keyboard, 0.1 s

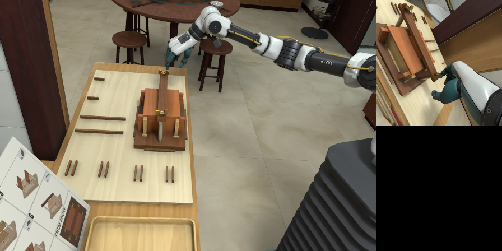R 12 590 1086, -14 96 23, -87 -1 -49, 23, tips 15 24 124, 14 80 126, 6 43 74, -10 41 66, -21 39 60. Base. Camera 777, 7 63 77, 99 -10 0

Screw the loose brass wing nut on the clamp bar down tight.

> a11 s4 x2
